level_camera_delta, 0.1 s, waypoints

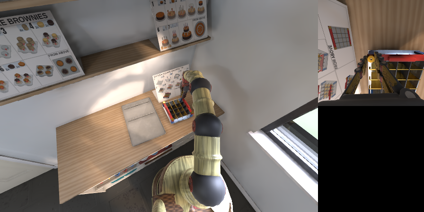R 246 961 782, 1 100 0, 41 0 -91, 23. Base. Camera 1866, 0 83 56, 100 0 0

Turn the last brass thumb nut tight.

R499500500500562500495 B500500500
